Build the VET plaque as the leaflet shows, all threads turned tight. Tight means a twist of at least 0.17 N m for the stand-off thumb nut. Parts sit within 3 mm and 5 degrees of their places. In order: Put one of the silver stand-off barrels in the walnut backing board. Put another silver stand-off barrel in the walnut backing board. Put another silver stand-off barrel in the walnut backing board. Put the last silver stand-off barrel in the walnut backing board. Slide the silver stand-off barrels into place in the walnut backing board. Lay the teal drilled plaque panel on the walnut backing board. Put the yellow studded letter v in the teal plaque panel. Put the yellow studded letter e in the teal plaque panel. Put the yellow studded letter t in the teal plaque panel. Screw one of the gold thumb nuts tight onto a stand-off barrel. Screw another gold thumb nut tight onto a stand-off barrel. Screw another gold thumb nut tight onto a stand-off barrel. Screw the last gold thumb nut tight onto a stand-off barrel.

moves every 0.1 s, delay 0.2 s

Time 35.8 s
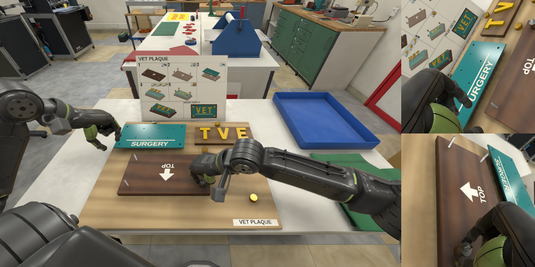C545 R502622314500600500414499550006t515532624i516560626m507545563r490542556l478542551e595575274 L433592332500600500443500418017t515475625i515431625m506456574r490460566l479461560e388595268

R500499499
hold
hold
R501499499
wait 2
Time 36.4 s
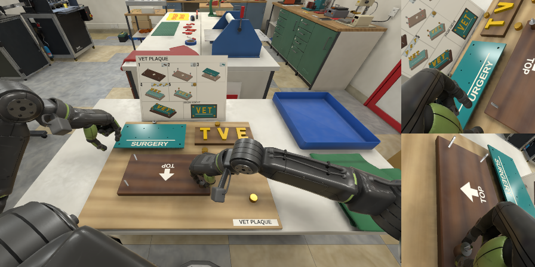C545 R502622314500600500414499550006t515532624i516560626m507545563r490542556l478542551e595575274 L433592332500600500443500418017t515475625i515431625m506456574r490460566l479461560e388595268

hold
Le506508505
Le511513509
Rt500508498i502491497r500501500 Le511512509
Rt500503499i501496499
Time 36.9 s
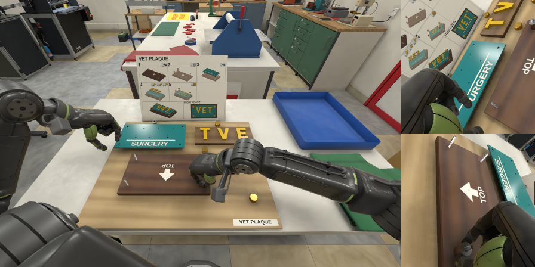C544 R503622314500600500414499550006t515532624i516560626m507545563r490542556l478542551e595575274 L433592332500600500443500418017t515475625i515431625m506456574r490460566l479461560e389596269

Rt500499500i500501500r500499500
Rt500497500i499503500r500499500
Rt500496500i499505500
Rt500492500i499509500m500498503r500499503l500498503
Rt500496500i500507500m500499503r500499504l500499503
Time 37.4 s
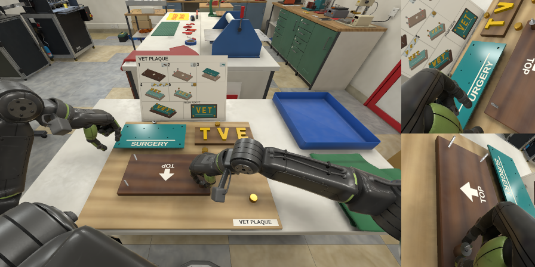C545 R502622314500600500414499550009t515530624i516562626m507545563r490542556l478542551e595575274 L433592332500600500443500418017t515475625i515431625m506456574r490460566l479461560e391599271

Rt500498500m500499507r500498505l501498506
Rm499500506r500499506l501500503
Rm499500506l500500503
R500498499m500500504r500501503l500500502 L501498499
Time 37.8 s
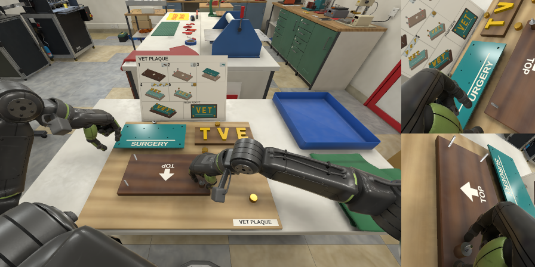C545 R503622314500600500414500550018t515524624i515570626m507544567r490541560l478540554e595575274 L433592332500600500443500418017t515475625i515431625m506456574r490460566l479461560e391599271

R500491498r500500502 L503500508500503500500
R501481498m500500502 L505503520500506500500
R502471500r500500501l500500501 L507506533500509500500
R505463501 L510508542501512500500
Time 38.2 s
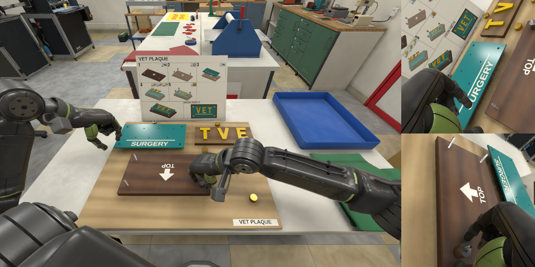C545 R502621314500600500414499550018t515524624i515570626m506543573r490540565l478540558e595574275 L433592334500600500441500419017t515475625i515431625m506456574r490460566l479461560e391598272

R515464505500503500500 L511509547501514500500
R527471509500507500500l501499501 L512508547501514500500
R533479510500508500500 L511507544501513500500e501472530
R532486510500508500500 L509506539501511500500
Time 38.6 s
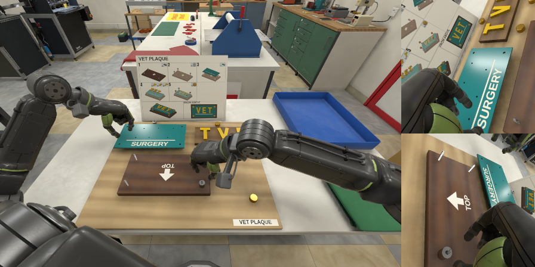C545 R505607315500600500415499552018t515524624i516570626m506543574r490540566l478540559e597567275 L437596351500600499429499430017t515475625i515431625m506456574r490460566l479461560e389589282

R531490510500508500500 L508506536502510499500
R532490511500509500500 L508506537502510499500e526505533
R533491511500509499500 L509507539501511499500e537512539
R536490513500509500500 L511508542501512500500
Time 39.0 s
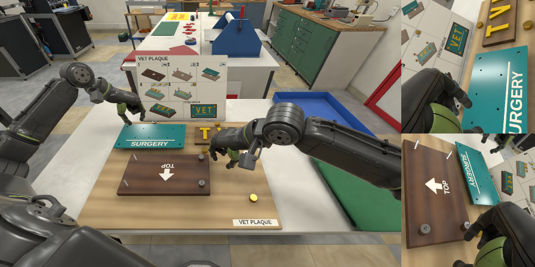C545 R519600320500600500422499562018t515524624i516570626m506543574r490540566l479539560e605563270 L440599369500600499418499443017t515475625i515431625m506456574r490460566l479461560e391578295

R539489514500510500500 L512509544501513500500
R540488513500510500500 L511516538501512500500
R538488512500510500500e512490488 L508527527501508501500
R531490510500509500500 L504530514501503501500
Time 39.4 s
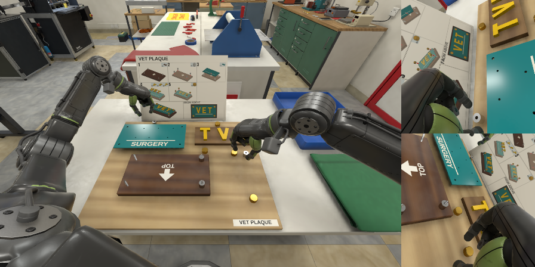C545 R535597326500600500431500573018t515524624i516570626m506543574r490540566l479539560e612561263 L444604388501600499409500459017t515475625i515431625m506456574r490460566l479461560e409581312

R523492507500507499500 L501526504
R514494504 L499516499
R505498501500501500500 L500506498
hold
